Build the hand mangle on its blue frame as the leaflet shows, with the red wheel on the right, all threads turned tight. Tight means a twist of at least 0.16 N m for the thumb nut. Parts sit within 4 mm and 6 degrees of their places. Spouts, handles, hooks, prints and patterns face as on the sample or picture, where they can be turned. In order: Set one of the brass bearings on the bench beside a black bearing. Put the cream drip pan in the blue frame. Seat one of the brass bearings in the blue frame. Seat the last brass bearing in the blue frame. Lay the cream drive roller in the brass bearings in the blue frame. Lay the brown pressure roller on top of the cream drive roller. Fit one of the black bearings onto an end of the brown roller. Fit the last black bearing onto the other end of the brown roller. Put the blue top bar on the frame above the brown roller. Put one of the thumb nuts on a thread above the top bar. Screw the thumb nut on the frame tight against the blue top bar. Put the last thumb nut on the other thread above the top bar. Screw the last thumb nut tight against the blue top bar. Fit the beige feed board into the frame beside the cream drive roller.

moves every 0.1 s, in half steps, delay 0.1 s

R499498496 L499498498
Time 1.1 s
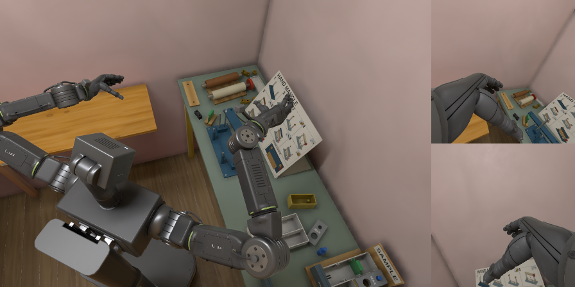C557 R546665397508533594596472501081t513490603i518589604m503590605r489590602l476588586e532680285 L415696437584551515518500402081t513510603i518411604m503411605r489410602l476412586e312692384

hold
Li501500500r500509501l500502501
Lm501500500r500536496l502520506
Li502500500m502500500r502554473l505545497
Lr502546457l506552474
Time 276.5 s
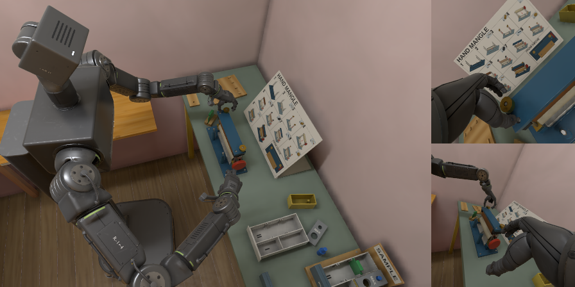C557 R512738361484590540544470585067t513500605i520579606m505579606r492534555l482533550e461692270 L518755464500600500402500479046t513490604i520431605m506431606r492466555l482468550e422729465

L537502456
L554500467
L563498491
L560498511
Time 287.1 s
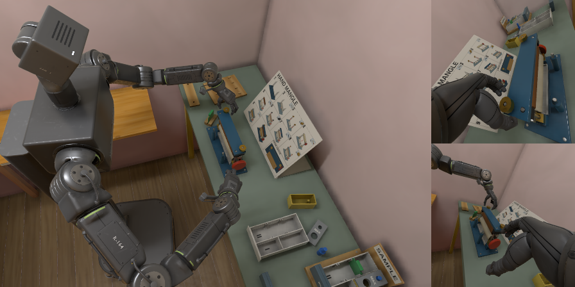C557 R512738362484591539544471585067t513500605i520579606m505579606r492534555l482533550e461692270 L518755464500600500412500547058t512496604i520425605m505426605r491466555l482467550e424720475

R488504519486478492500 L484472521497494493500i500493500
R487506527481470490500 L473474536496490489500i500495500
R484508532479464489500 L459480554494486483500
R482510537474460488500 L444494573491480476500
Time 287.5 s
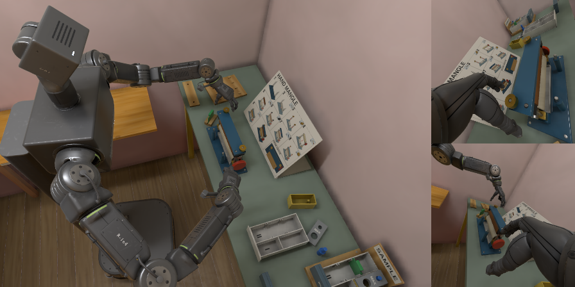C557 R511740364483594530531476592067t513500605i520579606m505579606r492534555l482533550e464693273 L515751467504600498410505544080t512507604i520415605m505414605r491466555l482467550e421720477

R480510538474458488500 L434508590489474470500
R480510538473456487500 L424520604490470468500
R480512538473456487500 L419528612490468469500e392514496
R480512538473456487500 L418534615494468474500e403512488
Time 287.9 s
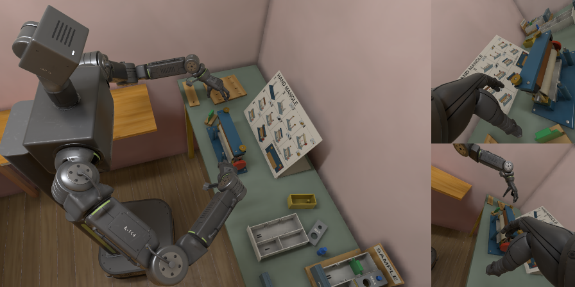C557 R508742370484598513508489599067t513500605i520579606m505579606r492534555l482533550e471692281 L506752481521598494407522531081t512507604i520414605m505414605r491466555l482467550e405721481

R482512537472456487500 L418540615495466481500
R482512537472456487500 L418544615498466488500
R480512538473456487500 L419550614499464496500
R479512536473456487500e536486572 L421556612500464504500
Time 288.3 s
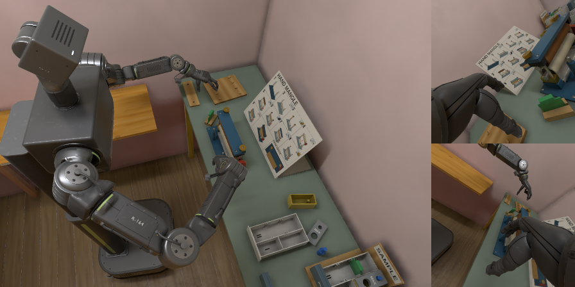C557 R506744376491599494483504598067t513500605i520579606m505579606r492534555l482533550e477691291 L494759500532595495406532513081t512507604i520414605m505414605r491466555l482467550e391723479

R479512536473456487500e535482574 L424560608501466513500
R479512536473456487500e532482578 L427562607500466522500
R477512536473456487500e532468580 L430564604498466529500
R477512535473456487500e532456584 L435564600498468533500
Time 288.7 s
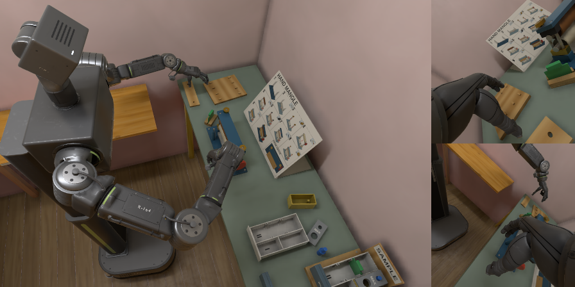C557 R503746381501598478461520590067t513500605i520579606m505579606r492534555l482533550e483689303 L482768518526596500404526495081t512507604i520414605m505414605r491466555l482467550e386722479

R479512534473456487500e531444587 L439564592496470536500
R479514534473456487500e526444595 L447566580498474533500
R480514531473456487500e519442595 L457564566498478529500
R480512531474458488500e511452596 L467558547498484522500
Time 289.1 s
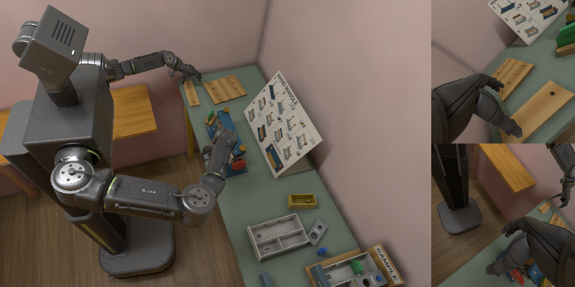C557 R500749387515593466442536573067t513500605i520579606m505579606r492534555l482533550e488682316 L472779533509600501403509479081t512507604i520414605m505414605r491466555l482467550e390719482

R481512529474460488500 L478548532499488515500
R481510524479466489500 L485536516
R484508519484472491500e496482563 L493526505
R488506513487480494500e495480555 L496514500
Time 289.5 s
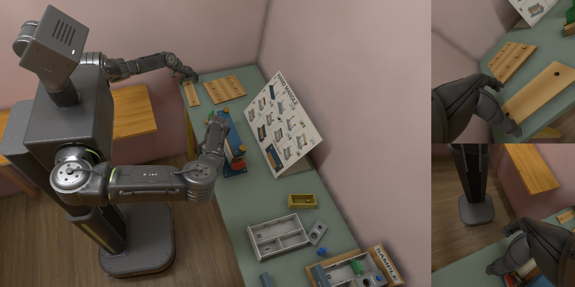C557 R498750392528587459431548554067t513500605i520579606m505579606r492534555l482533550e489676330 L469787538501600500404501473081t512507604i520414605m505414605r491466555l482467550e396719484

R491502510492486495500e496482540
Re497490527
R496500501
R497500499500498500500
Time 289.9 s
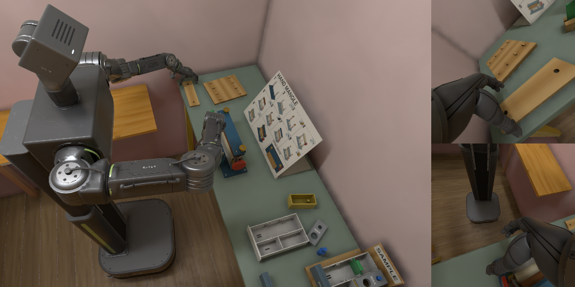C557 R497751393534584457429553546067t513500605i520579606m505579606r492534555l482533550e489673337 L468789539500600501404500473081t512507604i520414605m505414605r491466555l482467550e398719483

hold
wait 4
L500496496
R499498496
hold
